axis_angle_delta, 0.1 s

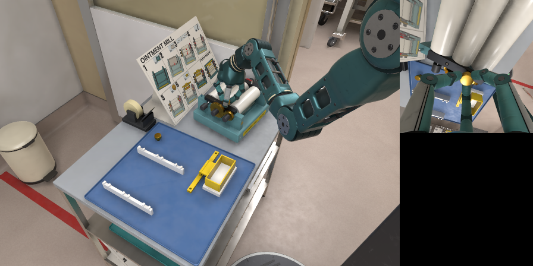R 561 7 159, 3 8 -100, -90 -42 -6, 21, tips 0 -18 150, 17 10 150, -16 9 151. Base. Camera -151 412 825, 64 -27 -72, -39 -92 0

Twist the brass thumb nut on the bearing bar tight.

position: -0.1 0.0 0.0; rotation: -0.05 -0.12 0.99 7.6; gripper: 2.2; thumb: 0.0 -0.1 0.0; index: 0.1 0.1 0.0; middle: -0.1 0.0 0.0
base: 0.0 0.0 0.0
